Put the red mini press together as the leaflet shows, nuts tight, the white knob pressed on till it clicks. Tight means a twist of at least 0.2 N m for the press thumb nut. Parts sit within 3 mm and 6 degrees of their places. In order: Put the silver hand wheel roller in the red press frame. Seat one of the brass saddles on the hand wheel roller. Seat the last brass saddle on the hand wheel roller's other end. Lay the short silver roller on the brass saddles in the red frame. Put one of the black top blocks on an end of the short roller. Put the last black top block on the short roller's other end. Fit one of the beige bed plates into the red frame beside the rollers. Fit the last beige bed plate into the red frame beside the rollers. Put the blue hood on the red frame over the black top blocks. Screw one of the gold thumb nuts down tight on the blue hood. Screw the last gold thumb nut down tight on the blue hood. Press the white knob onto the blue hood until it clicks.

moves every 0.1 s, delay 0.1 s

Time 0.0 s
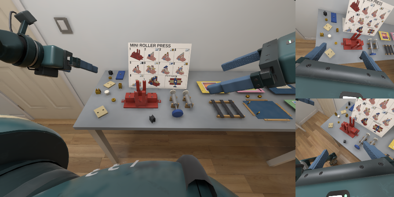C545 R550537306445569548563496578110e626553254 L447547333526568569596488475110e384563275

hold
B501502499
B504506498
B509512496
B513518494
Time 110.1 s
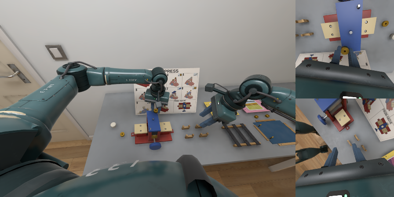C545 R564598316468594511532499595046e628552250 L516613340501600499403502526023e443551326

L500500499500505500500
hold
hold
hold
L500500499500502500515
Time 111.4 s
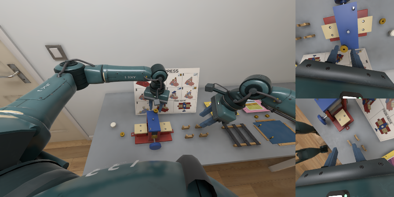C545 R564598316468594511532499595046e628552250 L515608339501600499404501527038e442549326

L479484493500467499500
L475489492500461499500
L473493492500458500500
L472496491500457500513
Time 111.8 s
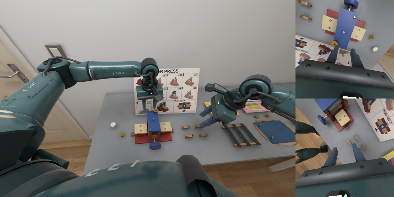C545 R564598316468594511532499595046e629552250 L506602336502600500403502476038e432546324

L472498491500456500500
L471501491500456500500e473498489
L472505491500457500500e474499488
L473509491500457500500e475502487
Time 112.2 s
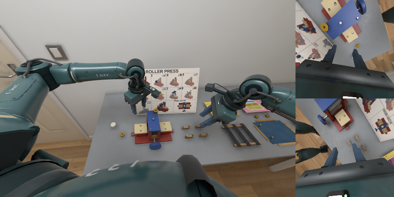C545 R564598316468594511532499595046e628552250 L495601333501600501432502427051e420546320

L474512491500457500500
L475515492500457500500
L477518493500457499500
L479521493500456499500
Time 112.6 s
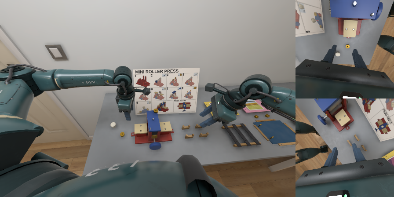C545 R564598316468594511532499595046e628552250 L482607329501600501499501400051e410548314

L480523494500456500500
L483524494500457500500
L485525495500457500500e490506490
L486526496500457500500e493505492
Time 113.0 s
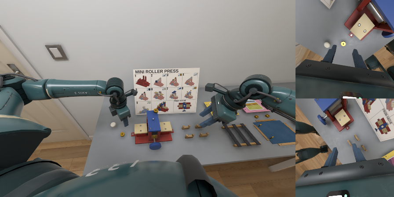C545 R564598316468594511532499595046e628552250 L474617326500600501561500421051e403551308

L488527496500457500500
L490528496500460499500
L491527497501465499500
L494522498500475500500
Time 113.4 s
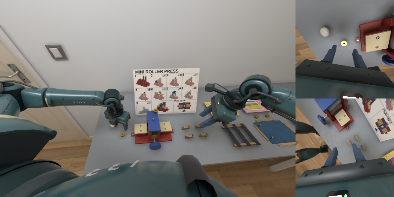C545 R564598316468594511532499595046e628552250 L469629324500600500596500471051e400555304

L497516499500486500500
L499509500500494500500
hold
hold
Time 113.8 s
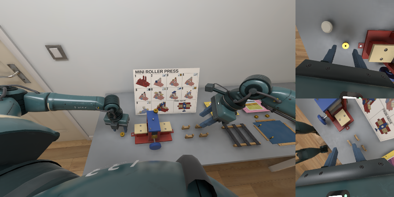C545 R564598316468594511532499595046e628552250 L468636324500600500600500491051e399558303

L500500500
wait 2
L501506499500499500492
L502513498
L502519499500499500500
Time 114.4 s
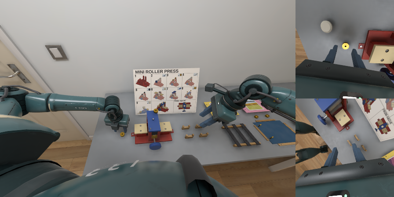C545 R564598316468594511532499595046e628552250 L468637324500600500600500491045e400558303

L502522499500499500500
L501518499
L500512499500499500460
L500506500501500500460
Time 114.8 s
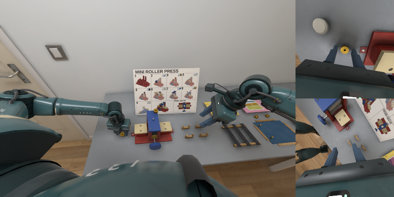C545 R564598316468594511532499595046e628552250 L469646323500600500600500493039e402562303

L500502500501500500466
L500500500500500500500
L500499500
L500494500
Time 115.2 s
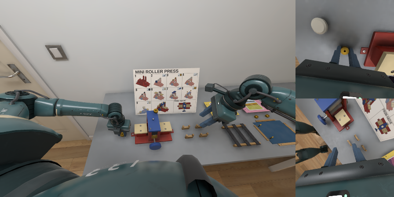C545 R564598316468594511532499595046e628552250 L469647323500600500600500493025e402563303

L502488500500499500500
L506477499500496500500e500490504
L513467497500493500500
L522459494500488500500
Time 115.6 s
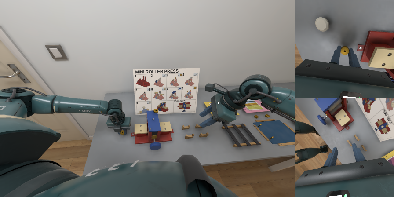C545 R564598316468594511532499595046e628552250 L470639323500600501600500497025e402560304

L530455491500483500500
L536454489500481500500
L541456488500480499500
L544462487500480499500e539497525
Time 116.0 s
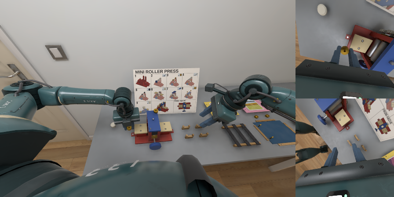C545 R564598316468594511532499595046e628552250 L484619319500600501598500522025e408558310

L546468486500480500500
L547479485500481500500
L544490486500482499500
L532499490500487499500
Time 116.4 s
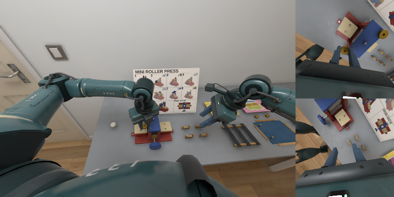C545 R564598316468594511532499595046e628552250 L504608312500600500587500549025e427558320

L521503494500492500500
L510504497500496500500
L504502499
hold
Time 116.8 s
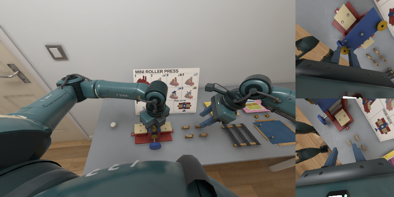C545 R564598316468594511532499595046e628552250 L512608310500600500581500558025e438561323

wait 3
L500500500500499500500
hold
L500500500500500500500
hold
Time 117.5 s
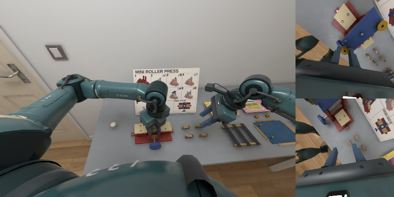C545 R564598316468594511532499595046e628552250 L512608310500600500581500559025e439561323

L499500500
L498501502
L497501503
L494502506499500499500
L492503508
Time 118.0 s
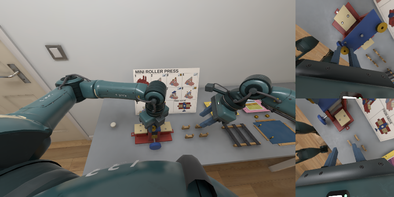C545 R564598316468594511532499595046e628552250 L511609311500600500581500559025e438561322

L493504507
L495504505
L497505503
L499506501
